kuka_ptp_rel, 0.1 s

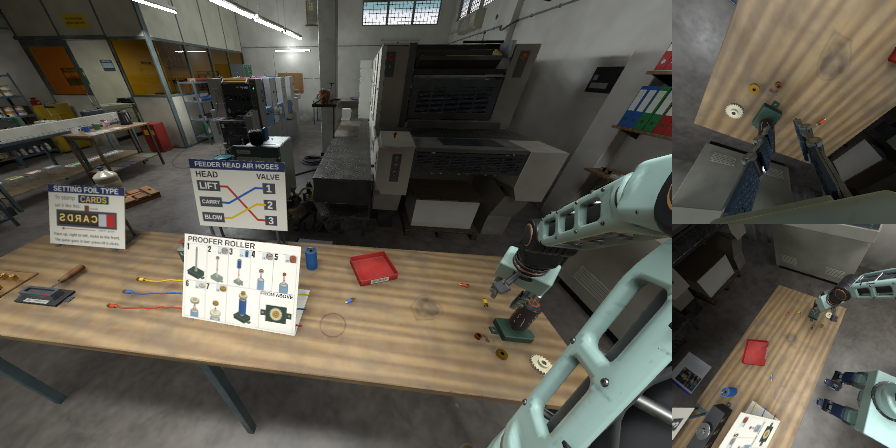R joints 47 18 18 116 -18 28 25, 463 -280 211, 27 -22 -94, 65 76 1, 36. Torso joints 435. Base. Camera 8 146 730, 82 9 -56, 11 -99 0

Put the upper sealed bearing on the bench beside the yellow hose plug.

PTP_REL {A1 1.55, A2 0.68, A3 0.31, A4 -3.64, A5 1.46, A6 2.86, A7 -2.93}
GRIP(38.2)
